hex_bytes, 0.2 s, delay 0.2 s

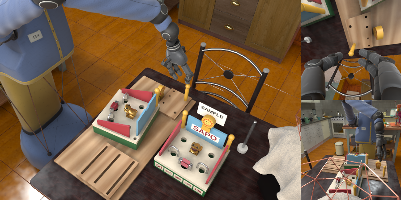R 183 936 1004, 30 95 -1, -59 20 78, 46, tips 0 -35 177, 15 33 178, -15 33 178. Base. Camera 1139, 3 74 67, 100 -3 0

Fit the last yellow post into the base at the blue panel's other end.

7BD8038778427DC61DB2C800800800800800800800800800800800800
